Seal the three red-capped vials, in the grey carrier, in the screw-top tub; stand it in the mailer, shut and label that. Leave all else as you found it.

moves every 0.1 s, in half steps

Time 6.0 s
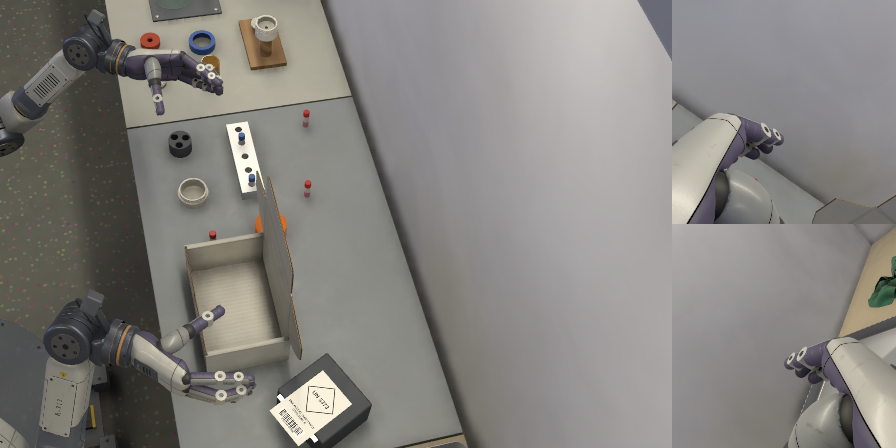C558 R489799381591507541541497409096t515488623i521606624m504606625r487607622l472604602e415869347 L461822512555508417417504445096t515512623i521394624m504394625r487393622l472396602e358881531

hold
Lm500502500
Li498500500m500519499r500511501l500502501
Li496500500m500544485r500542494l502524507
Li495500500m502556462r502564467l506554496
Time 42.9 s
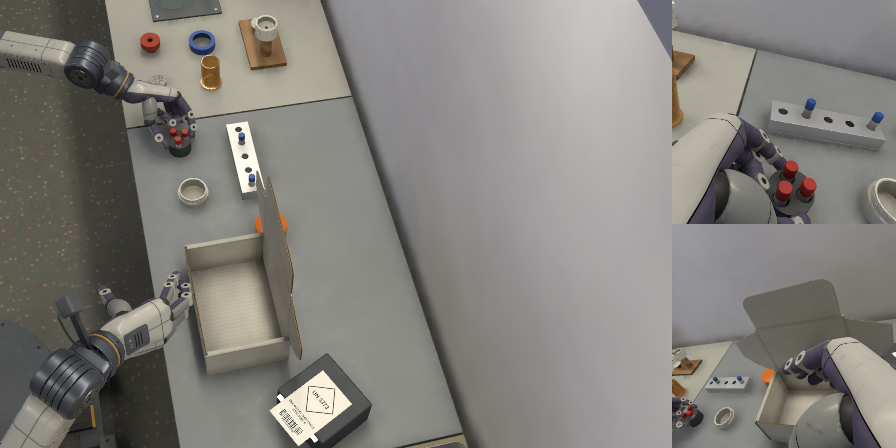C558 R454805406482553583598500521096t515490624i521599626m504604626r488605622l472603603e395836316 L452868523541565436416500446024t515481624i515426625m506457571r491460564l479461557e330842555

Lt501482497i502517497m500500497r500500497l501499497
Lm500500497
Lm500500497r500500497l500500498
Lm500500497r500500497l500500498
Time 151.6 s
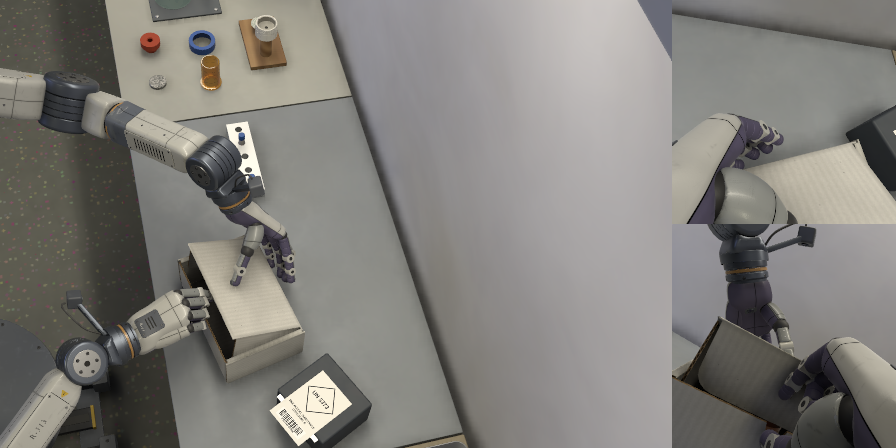C558 R471851422555569547565430528018t515524624i515570625m506544574r490540566l478539560e385849323 L498848435496563422419453466096t517508623i521394624m504394625r487393622l475406606e408823506

Lt496500499
Ri499505501 Lt498500500l499500500
Lt497500500
Lt498500500
R500498500
R488496493 L499504497503500499500t495500499
R471492487i500504501 L499504497505502498500t498500500
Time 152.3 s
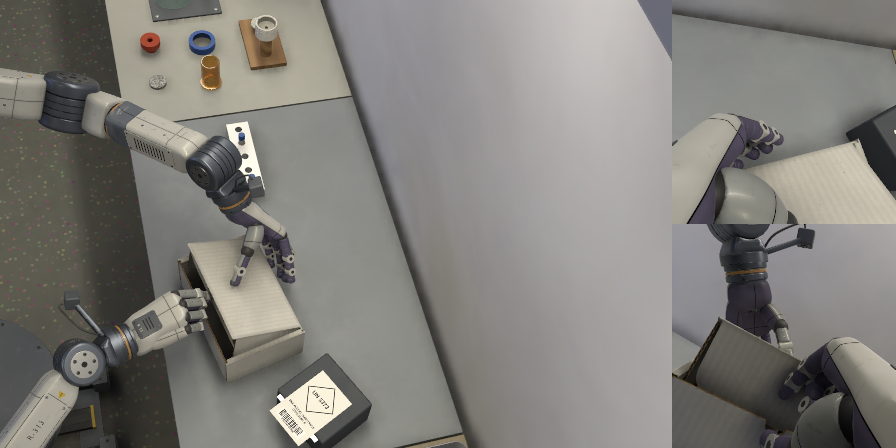C558 R469851421555569547565430528018t515524624i515571626m506544574r490540566l478539560e384848322 L498849435496563423418453466096t517508623i521394624m504394625r487393622l474406606e408824506

R459488480 L497504497507502494500t495499500l500498500
R453488477 L497506497507502492500t496499500l499493498
R453490477i500498499 L497508497510502491500t495498500l498492497
R460494480i500496499 L496508499513504490500t496498500
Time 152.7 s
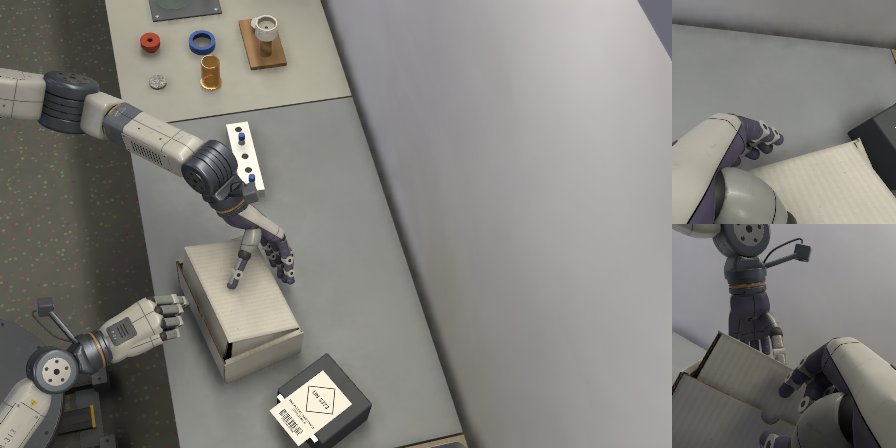C558 R461849417555569547565429528019t515524624i515574626m506544574r490540566l478539560e376846317 L497849434498567426416458465096t517510623i521394624m504394625r487393622l473400604e408824506

R476496489i500496499 L496510499515504489500t498498500l499496498
R491498496 L496510499518504488500t496498500
L497510497518504486500t500498500
L495510496519504484500t495498500
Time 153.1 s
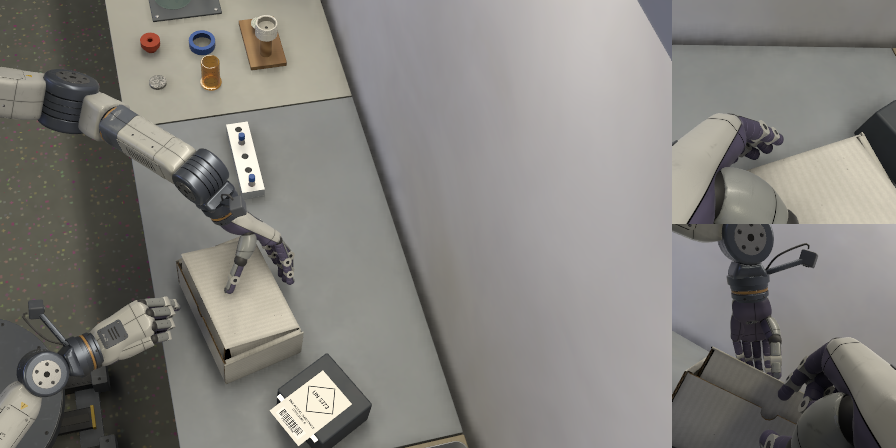C558 R458848415555569547565429528018t515524624i515570625m506544574r490540566l478539560e373845315 L496851434502576435412471463096t518510622i521394624m504394625r487393622l472396602e408824506

L495510496518504486500
L497510497518502488500
L498510499515502489500t495498500
L498508499511502489500t496498500
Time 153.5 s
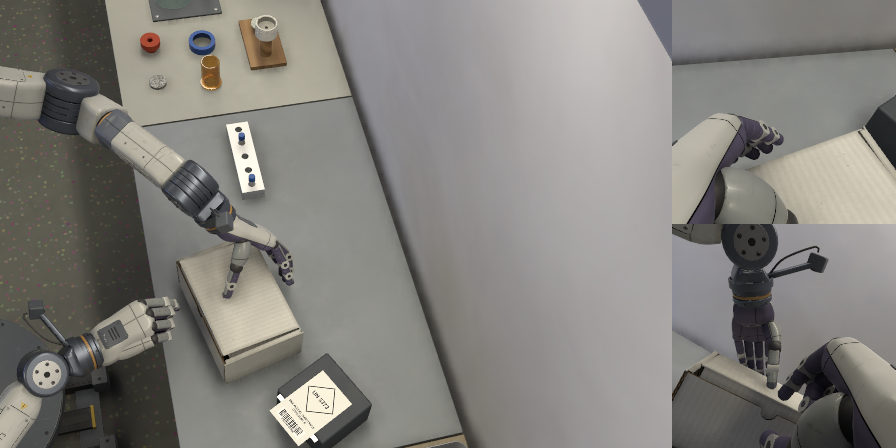C558 R458848415555569547565429528018t515524624i515570625m506544574r490540566l478539560e373845315 L496853433507581442410481462096t516509622i521394624m504394625r487393622l472396602e408824506

L497508501507502492500t498498500
L499506502505500493500t496498500
L501506503502500494500t498499500
Lt496499500
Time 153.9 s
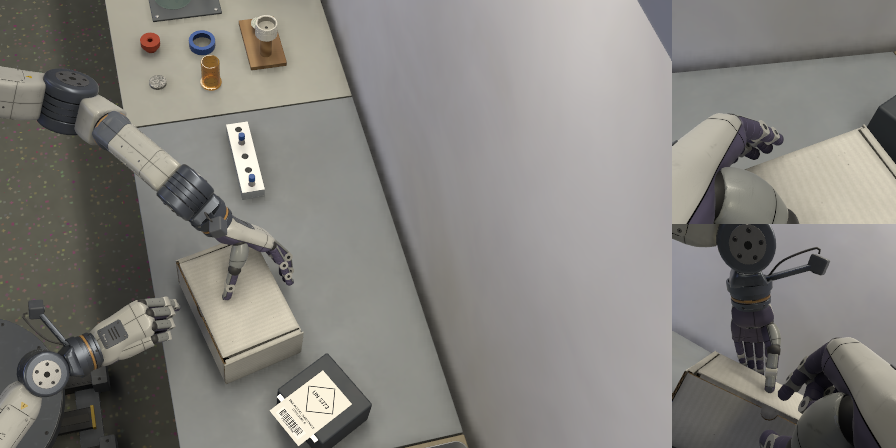C558 R458848415555569547565429528018t515524624i515570625m506544574r490540566l478539560e373845315 L496853433511583445409486462096t517509622i521394624m504394625r487393622l472396602e407825507

Lt498499500
Lt496498500
hold
R507500494t500502500i500497500 L502496501
R519500479499498497500t501512497i502488497m500500498r500500498l501500499 L506484496t497498500
R537502459497496497500t500504499i500495499m500500501r501500500l501500500 L509466499e511476500
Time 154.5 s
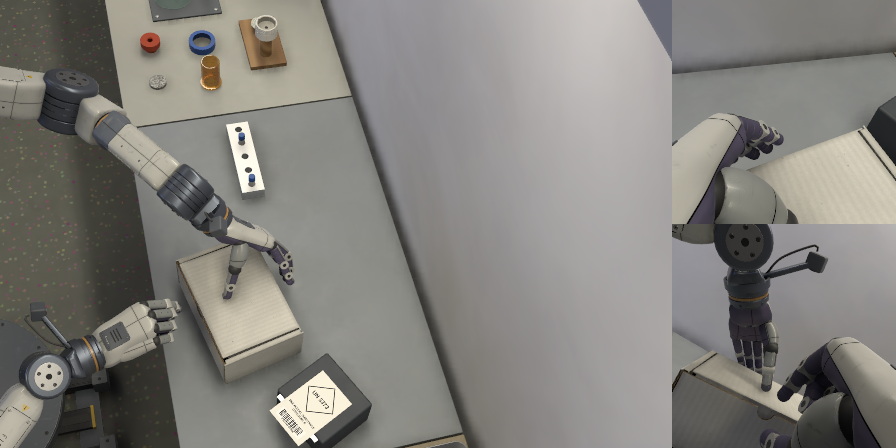C558 R459848413555569547564429529013t515527624i515566625m506543573r490540566l478539559e374843314 L496853433511583445409486462096t514508622i521394624m504394625r487393622l472396602e408824506

R556502438497496497500t501513497i502487497m500500498r500500498l501500498 L509446510501498498500t502502501
R569502426496494494500t500499501i500501501m500500501r500500501l500499500 L500434528503494493500t501499502i500510501m500505500r500505500l500503502
R574502419496494494500t499494502i499506502m500500501l500500501 L478426541504486484500t501499502
R577504418496494494500t499491502i498509502 L466432545503480482500t500499501i500508501m500505500r500505500
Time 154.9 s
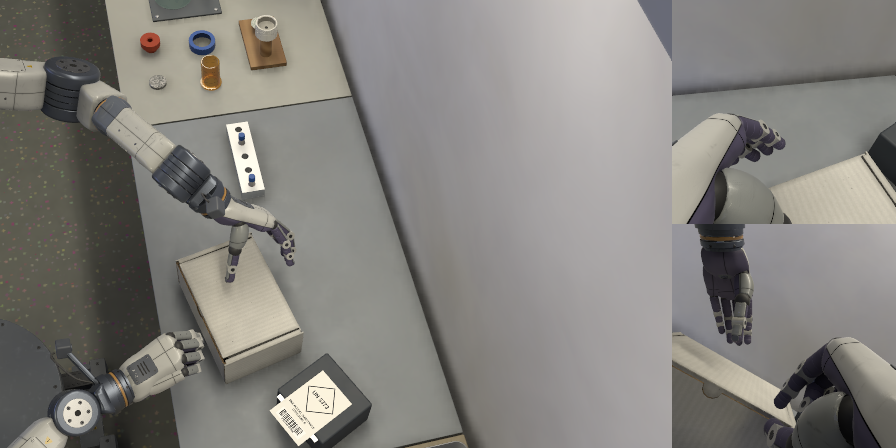C558 R473849399556568547561428533006t516532623i516562625m506543574r490540565l479539559e376832307 L496840438518583447410492457093t515508624i521402625m504397625r487397622l472398604e408820511

R577508416496494494500 L467446536502482484500t500495500i500506500m500505500r500504500l500503502
R577514416494494493500 L479468522502490490500t500496500i500507500m500505500r500505500l500503502
R577522416494494493500 L490486509501496496500t500496500m500505500r500505500
R574524419496494494500 Lt500496500i500506500m500505500r500505500l500503502
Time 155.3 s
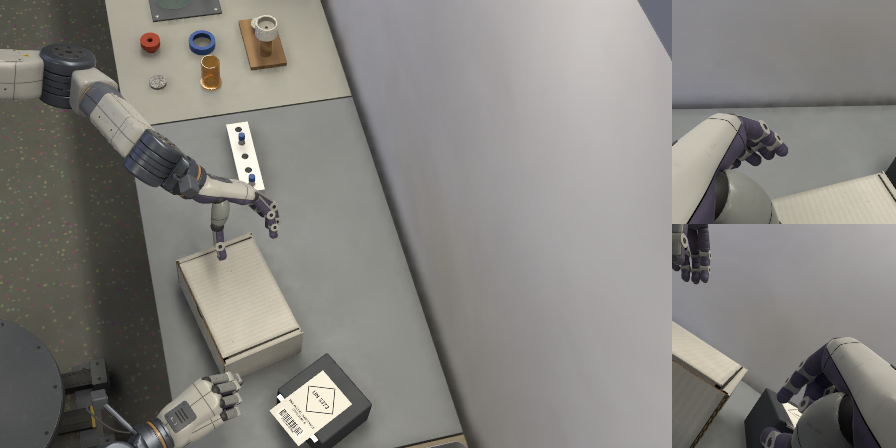C558 R489851382556568547556426539014t515526624i515567625m506543574r490540566l479539560e381825304 L491832444529582450414500449082t515503625i521410625m504403625r488403622l473402606e406820517

R571524422496494494500 Lt500496500i500506500m500505500r500505500l500505502
R562522434495496496500e534504513 Lt500496500i500506500m500505500r500505500
R547518450497498497500 L500500500t500496500i500506500m500505500r500505500l500502501e500494504
R529512470499498497500 Lt500496500i500506500m500505500r500505500l500510502
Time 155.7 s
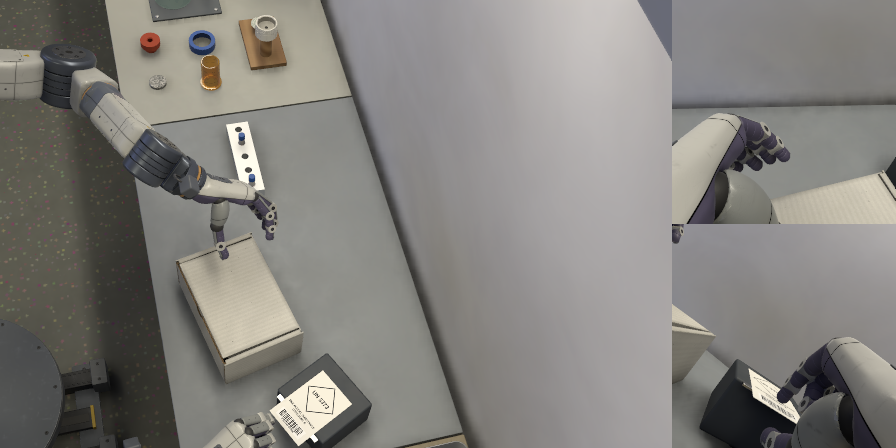C558 R500855369557567548552426542014t515526624i515567625m506543574r490540566l479539560e388826307 L491832443529582450414500449072t515499625i521416625m504408625r488408622l473407608e406819517

R512504485 Lt500496500i500506500m500505500r500505500
Lt500496500i500505500m500505500r500505500
R500500500 Lt500496500i500505500m500505500r500505500l500504500
Lt500496500i500504500m500505500r500505500l500504500
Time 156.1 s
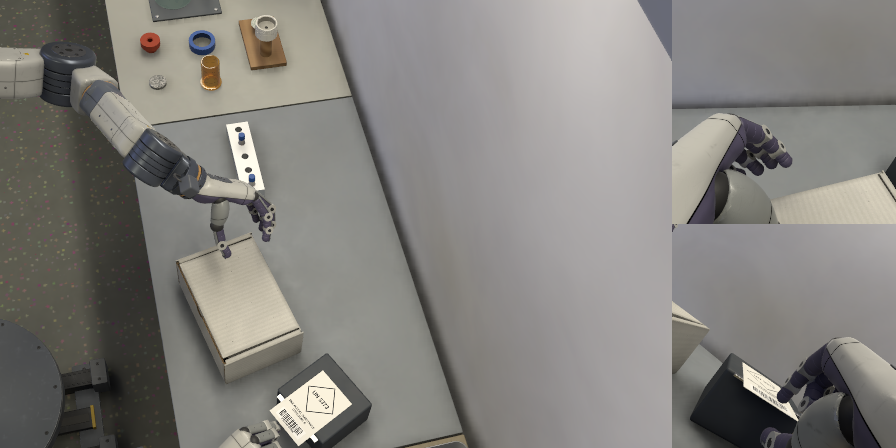C558 R503856366557567548551425543014t515526624i515567625m506543574r490540566l479539560e389826307 L491832444529582450414500449060t515494625i521423625m504415625r488414622l473416609e406819518

Lt500496500i500504500m500505500r500505500l500504500
Lt500496500i500504500m500505500r500505500l500504500
Lt500496500i500504500m500505500r500505500l500504500
Lt500496500i500504500m500505500r500505500l500504500
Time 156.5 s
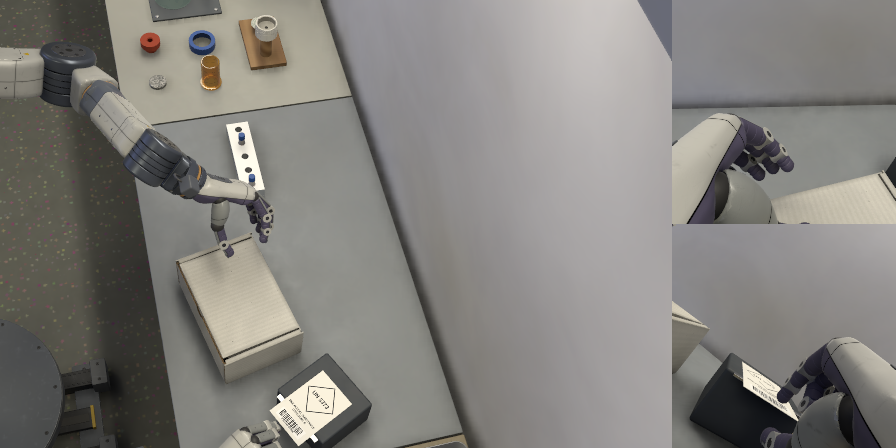C558 R503856366557567548551425543014t515526624i515567625m506543574r490540566l479539560e389826307 L491832444529582450414500449049t515489625i521429625m504421625r488421622l473422609e406819518

Lt500495500i500504500m500505500r500505500l500504500
Lt500495500i500504500m500505500r500505500l500504500
Lt500495500i500504500m500505500r500505500l500504500
Lt500495500i500504500m500505500r500505500l499504500
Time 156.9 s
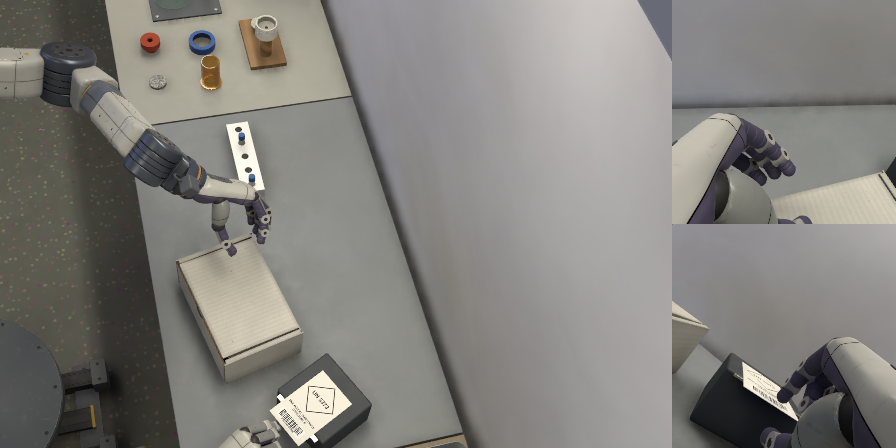C558 R503856366557567548551425543014t515526624i515567625m506543574r490540566l479539560e389826307 L491832444529582450414500449038t515484625i521434625m504428625r488427622l473427609e406819518

Lt500495500i500504500m500505500r500505500l499504500
Lt500494500i500504500m500505500r500505500l500505500
Lt499494500i500504500m500505500r500505500l500505500
Lt499494500i500504500m500505500r500505500l500506500
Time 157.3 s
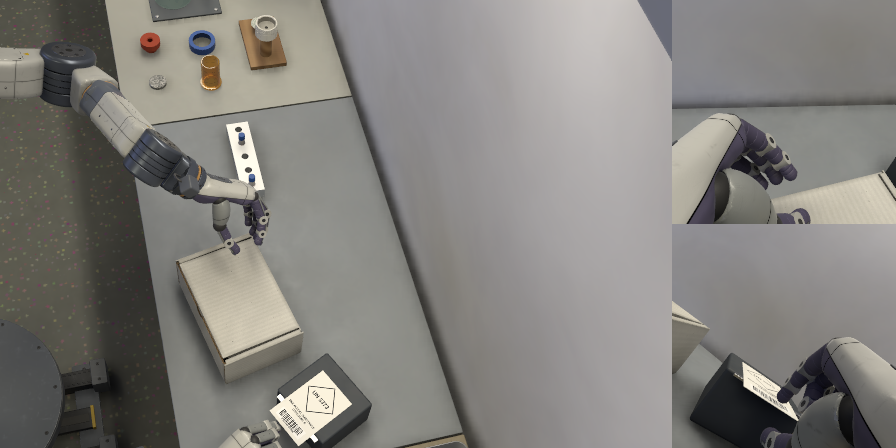C558 R503856366557567548551425543014t515526624i515567625m506543574r490540566l479539560e389826307 L491832444529582450414500449026t515477625i521439625m504434625r488433622l473433609e406819518

Lt500494500i500504500m500505500r500505500l500505500
Lt500494500i500504500m500505500r500505500l500506500
Lt500494500i500504500m500505500r500505500l500506500
Lt500494500i500505500m500505500r500505500l500506500
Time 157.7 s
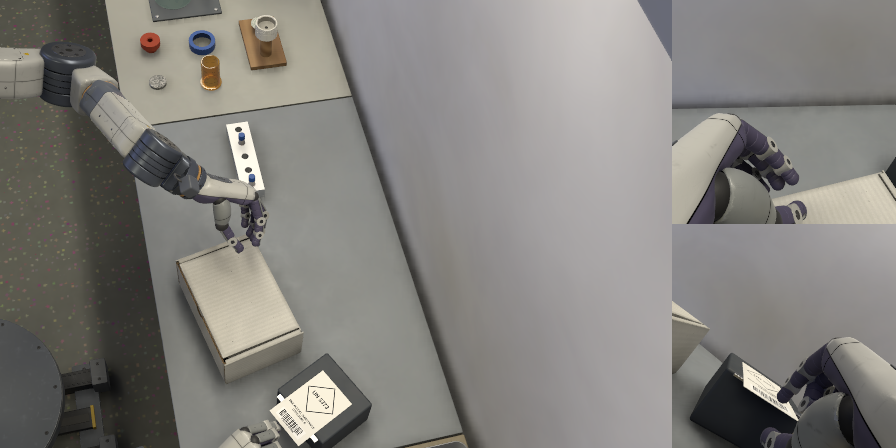C558 R503856366557567548551425543014t515526624i515567625m506543574r490540566l479539560e389826307 L491832444529582450414500449013t515470625i521443625m504440625r488440622l472440609e406819518

Lt500494500i500505500m500505500r500505500l500506500
Lt500494500i500505500m500505500r500505500l500506500
Lt500494500m500505500r500505500
R502500501 Lt500494500m500505500r500505500
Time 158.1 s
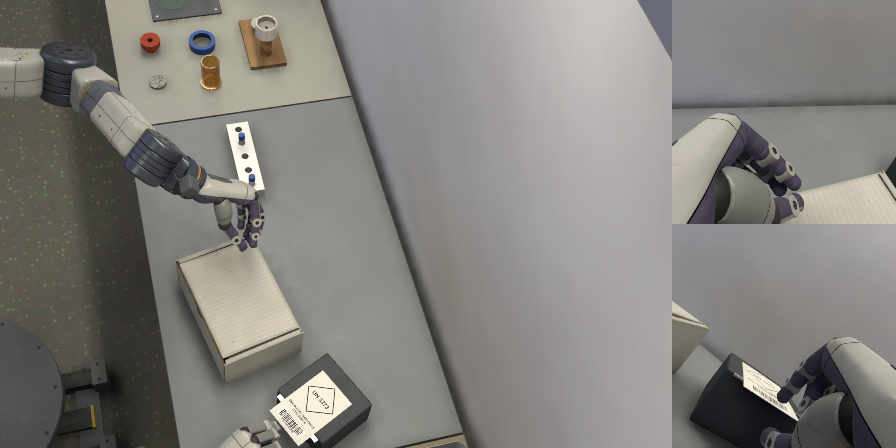C558 R503856366557567548551425543014t515526624i515567625m506543574r490540566l479539560e389826307 L491832444529582450414500449001t515463625i521449626m504446625r488446622l472447610e406819518

R510500508 Lt500494500
R519500516 Lt500494498i500503499m500502499
R526500523 Lt502483493i499509496m500504498
R527500523 Lt502483493i499510496m500504498
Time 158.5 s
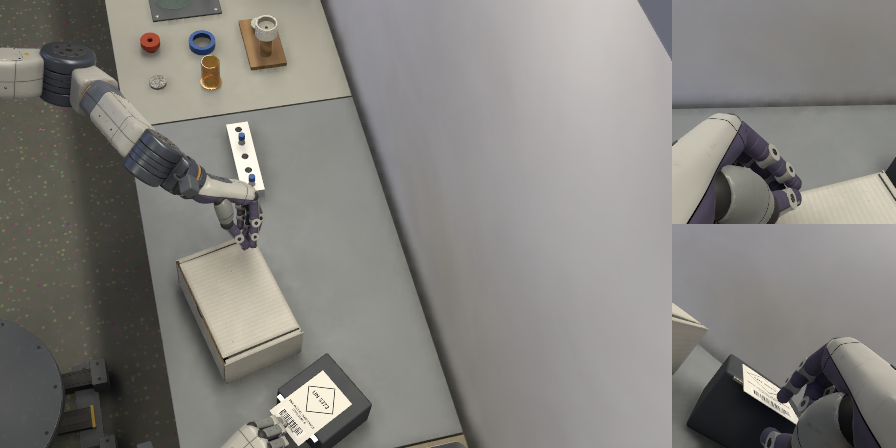C558 R506856369557567548551425543014t515526624i515567625m506543574r490540566l479539560e392827309 L491832444529582450414500449000t515458624i521449626m504450625r488449622l472447609e406819518

R526500521 Lt501492497i500505498m500502499
R521500517 Lt501498499i500503499m500500501
R511500511 Li500503499m500500501
Lm500501500
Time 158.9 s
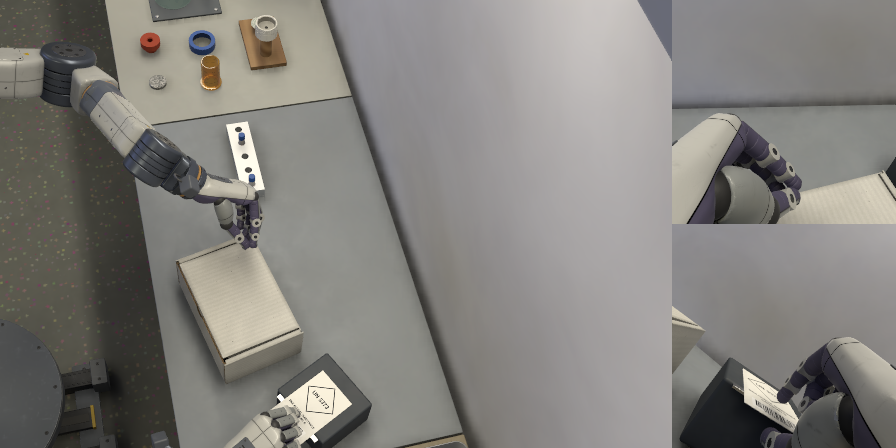C558 R511856373557567548551425543014t515526624i515567625m506543574r490540566l479539560e397828312 L491832444529582450414500449000t515458624i521449626m504450625r488449622l472447609e406819518

R500500500 Lm500500499
Rt500505500i500495500 Lm500500499
hold
Rt500505500i500495500 Lt500497499
Rt500504500i501495500
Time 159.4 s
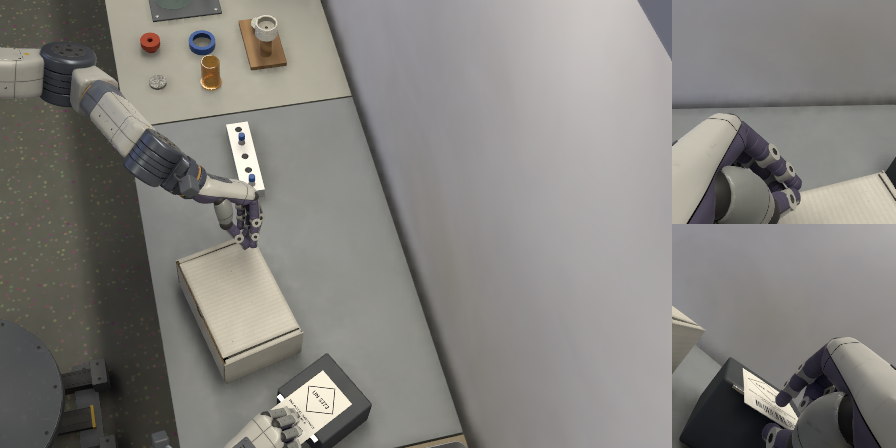C558 R511856373557567548551425543008t515530624i515563625m506543574r490540566l479539560e397828312 L491832444529582450414500449000t515458624i521449626m504450625r488449622l472447609e406819518

Rt500504500i501495500
Rt500504500i501495500
Rt500504500i500495500
Rt500504500i500495500
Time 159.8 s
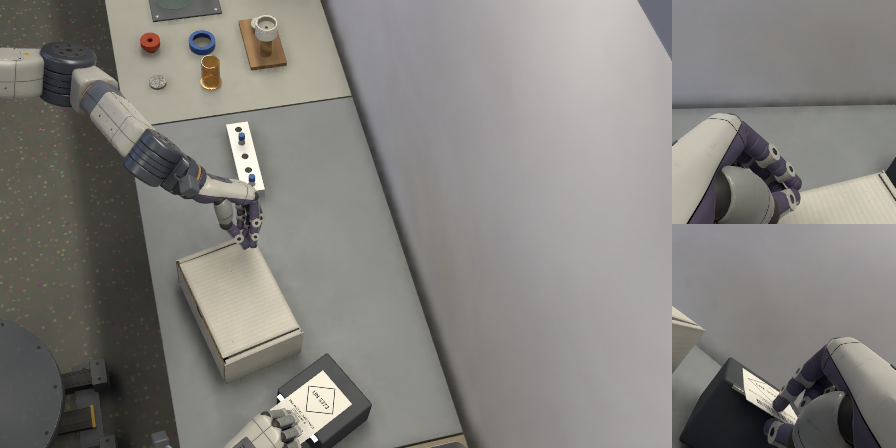C558 R511856373557567548551425543000t515535624i516557626m506543574r490540566l479539560e397828312 L491832444529582450414500449000t514459624i521449626m504450625r488449622l472447609e406819518

Rt500504500i501495500
Rt500505500i500499500
Rt500504500
Rt500505498i501493497m500500499r500500499l500500499
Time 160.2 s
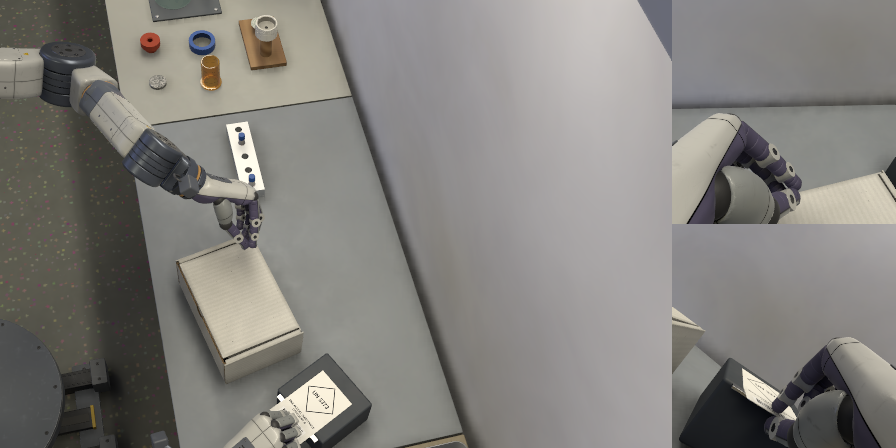C558 R510856373557567548551425543000t515537625i516556626m506543574r490540566l479539560e397828312 L491832443529582450414500449000t514459624i521449626m504450625r488449622l472447609e406819518

Rt501506498i502490497m500500497r500500497l500500497 Lt501497499
Ri502489497
Ri501491498m500500497r500500497
Rt500506498m500500497r500500497l501501498
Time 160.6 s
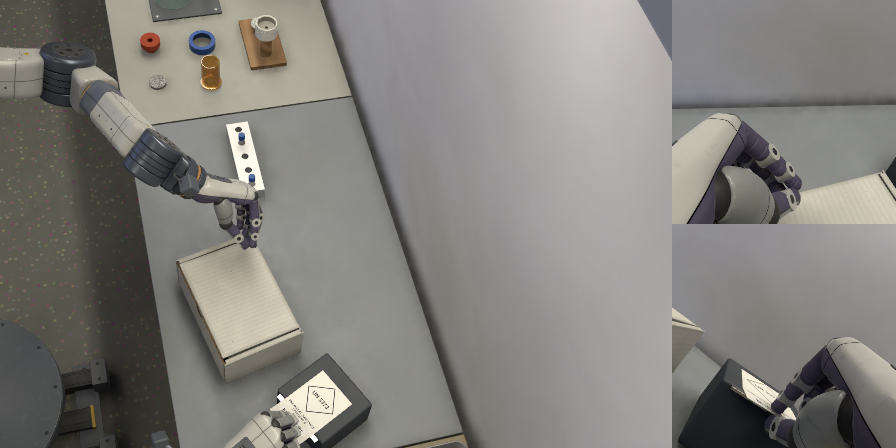C558 R511856373557566548551425543000t515538625i516554626m506543571r490540563l478539557e397828312 L491832444529582450414500449000t515459624i521449626m504450625r488449622l472447609e406819518

Rm500500497l501501498
Rm500500497r500501498l501501498
R498494499m500500497r500501498l500501498
R495480496m500501498
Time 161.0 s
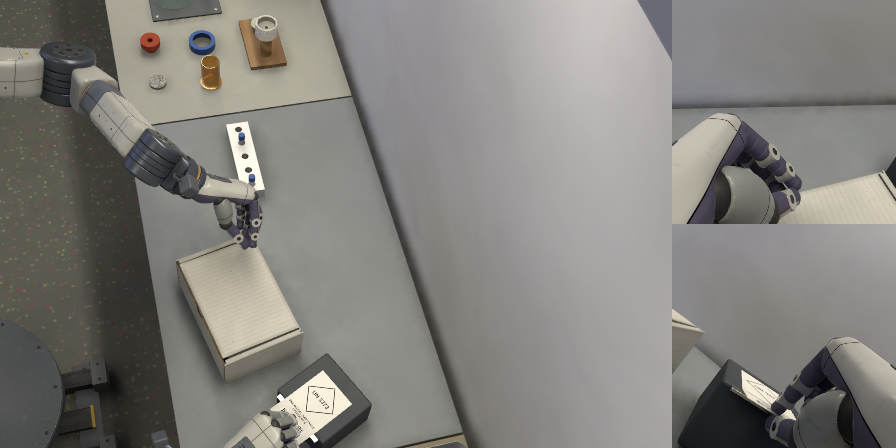C558 R511855373557566548551425543000t515539624i516554626m506544568r490541560l479541555e397828312 L491832444529582450414500449000t515459624i521449626m504450625r488449622l472447609e406819518

R492466493
R488454491
R487446489
R488438491
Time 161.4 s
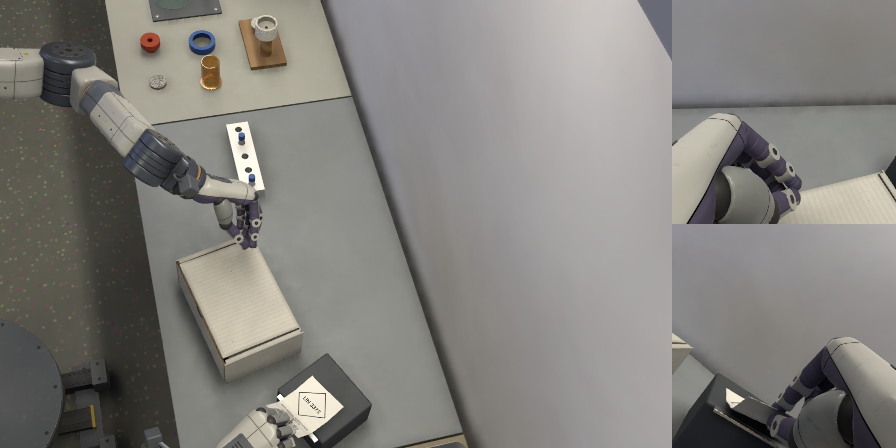C558 R509848371557567548551425543000t515540624i517551626m506544566r490541559l478541554e395821308 L491832443529582450414500449000t515459624i521449626m504450625r488449622l472447609e406819518

R486426492
R480416497
R471426519501504498500
R466450555504508495500
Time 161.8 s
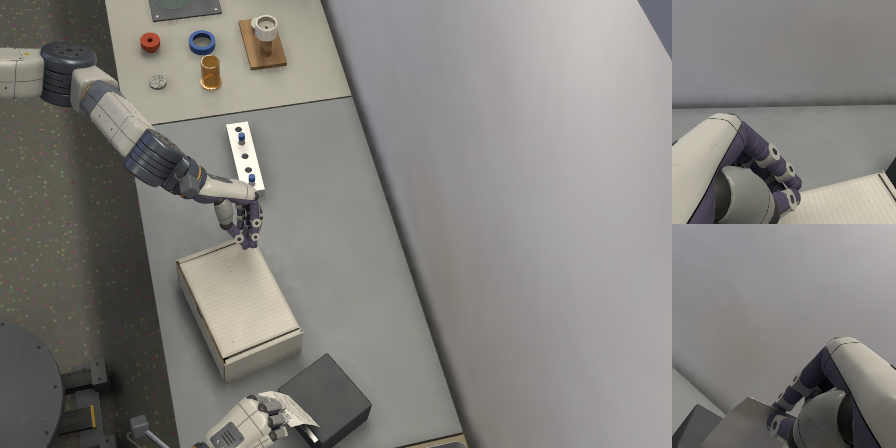C558 R505831371558566547551425542000t515540624i517551626m506544566r490541559l478541554e392809303 L491832443529582450414500449000t515459624i521449626m504450625r488449622l472447609e406819518

R462476586505510491500
R462494599505512491500
R459504606505512491500
R458504608508512490500
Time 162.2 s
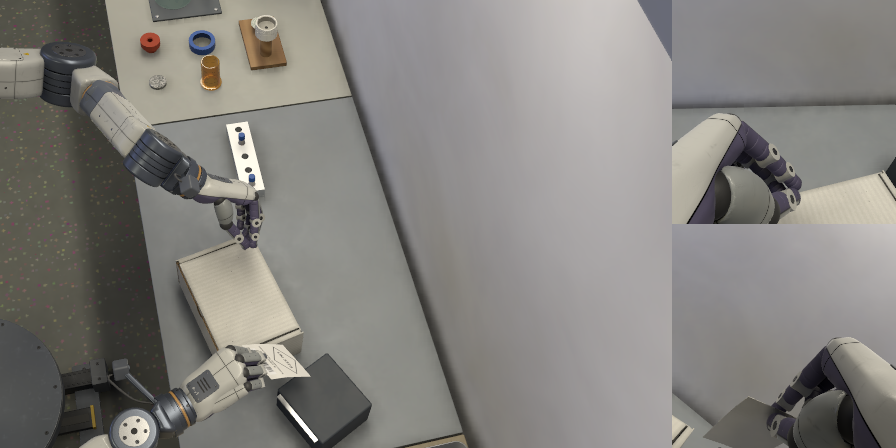C558 R498828388564562545550422536000t515540624i517551626m506544566r490541559l478541554e392818305 L491832444529582450414500449000t515459624i521449626m504450625r488449622l472447609e406819518

R460506609508512490500e518592552
R460506609506512490500e522590564
R461504607506512490500t502504499
R462504603505512491500
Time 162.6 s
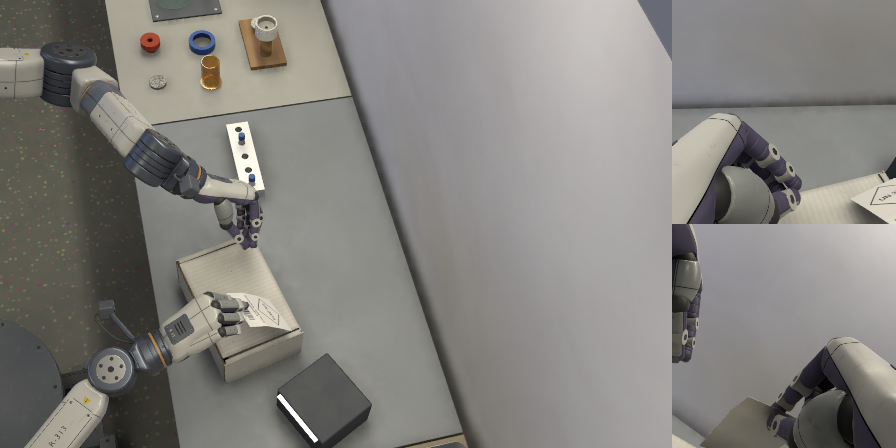C558 R489829413573554541547416527000t515540624i517551626m506544566r490541559l478541554e396838318 L491832444529582450414500449000t515459624i521449626m504450625r488449622l472447609e406819518

R467504586505510493500
R475502565504508495500
R486502537501504496500e505530538
Re505508515
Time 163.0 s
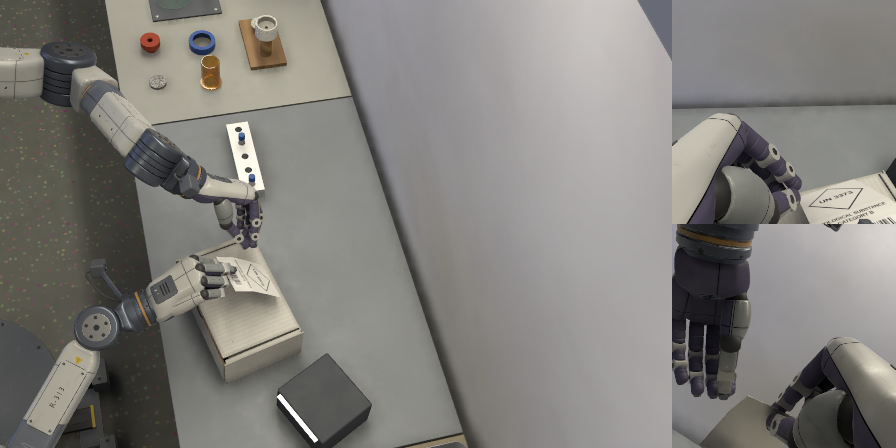C558 R484829426577550538545414522000t515540624i517551626m506544566r490541559l478541554e398850332 L491832444529582450414500449000t515459624i521449626m504450625r488449622l472447609e406819518

hold
hold
hold
R503516493 L508508484
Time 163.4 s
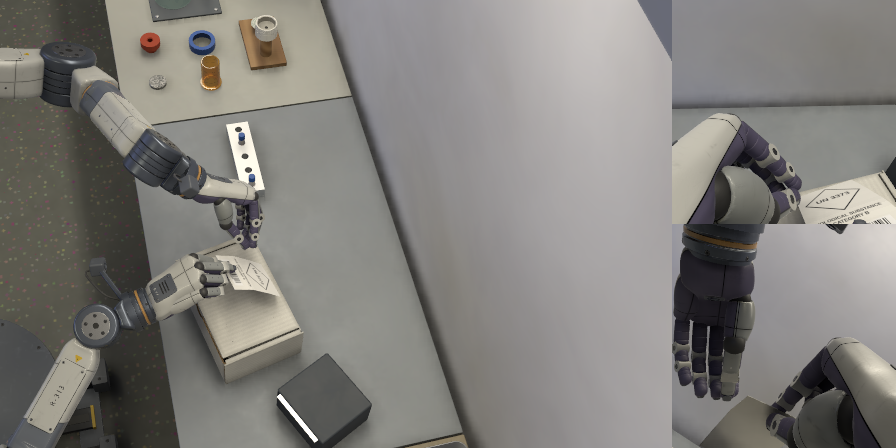C558 R483829427578550538545413522000t515540624i517551626m506544566r490541559l478541554e398850332 L491832444529582450414500449000t515459624i521449626m504450625r488449622l472447609e406819518

R501532486 L519516467500498500500
R495540481500498500500 L527522448
R488540482 L531524443
R482540486 L531528443500498500500
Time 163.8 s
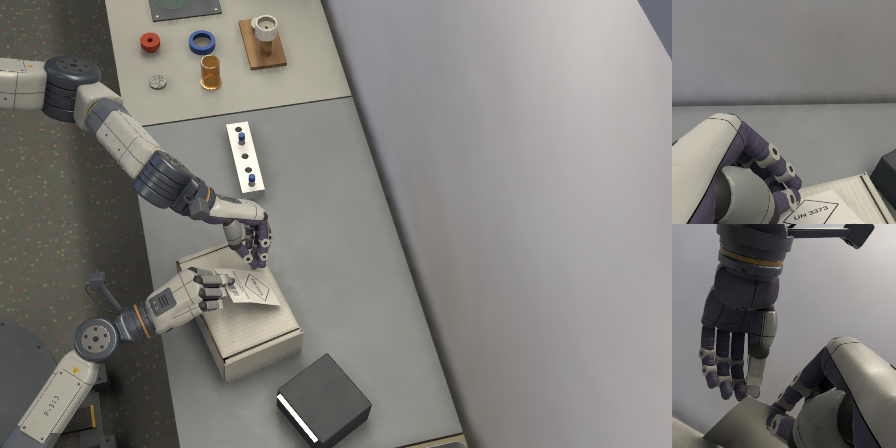C558 R483837424577550539544413523000t515540624i517551626m506544566r490541559l478541554e391853331 L496836434529582451414500449000t515459624i521449626m504450625r488449622l472447609e409819508

R478540489e460516497 L528530449e515486450
R482538491e462514498 L519532462e513478471
R486534492e467514502 L511530483e506490490
R491522496 L504530495e498508495
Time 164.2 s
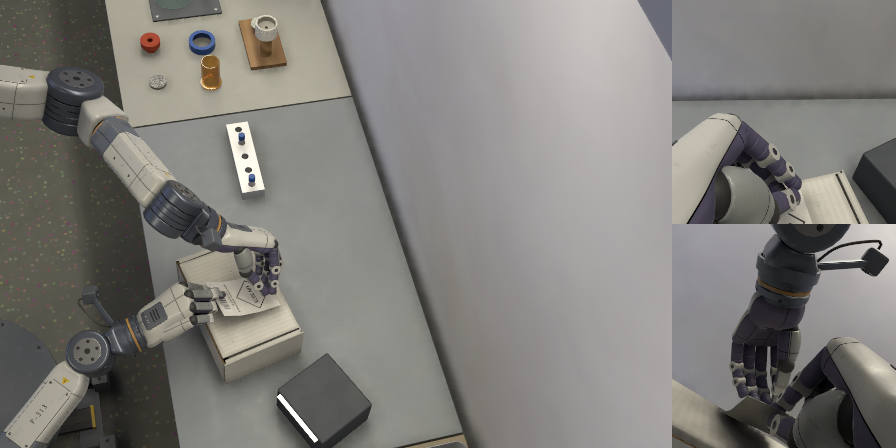C558 R479844422577550539544413523000t515540624i517551626m506544566r490541559l478541554e383856331 L500842427530582451415500448000t515459624i521449626m504450625r488449622l472447609e412817501

L498530499e496514499
L498526499t501496499
L500524500
L500514500
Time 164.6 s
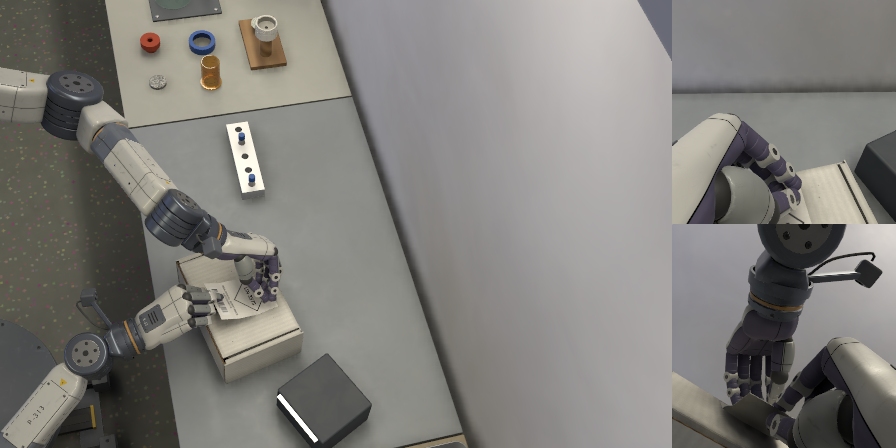C558 R478845422577550539544413523000t515540624i517551626m506544566r490541559l478541554e382857331 L501848427530582451415500448000t515459624i521449626m504450625r488450621l472447609e411819501

hold
hold
Rt501503499i501496498
R502498501t500501500i500499500
